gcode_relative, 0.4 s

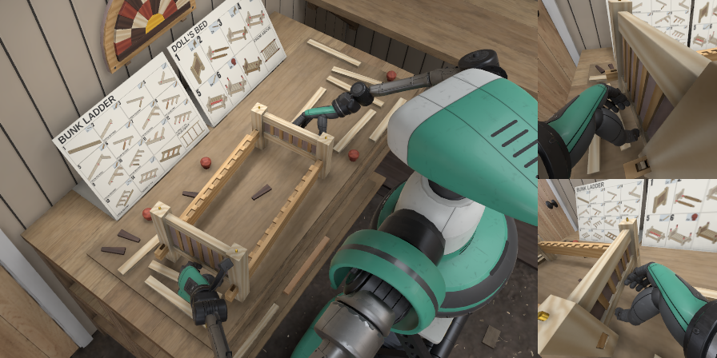R 460 -254 86, -6 70 -71, 100 9 0, 50, tips 15 14 124, 20 79 126, 4 80 125, -12 80 122, -27 82 110. L 420 250 87, 5 -57 -82, -100 -10 0, 50, tips 15 -15 124, 19 -79 125, 4 -79 126, -13 -80 122, -28 -81 110. Base. Camera -42 623 1320, 34 -47 -82, -81 -58 0

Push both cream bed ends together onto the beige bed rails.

T1 G91 G1 X-0.6 Y7.7 Z-0.3 A0.2 B0.1 C0.5 S50.5
T2 G91 G1 X0.8 Y-12.8 Z-0.3 A0.0 B0.0 C0.0 S49.7
T2 M100 (index) 1.6 -0.3 -0.2
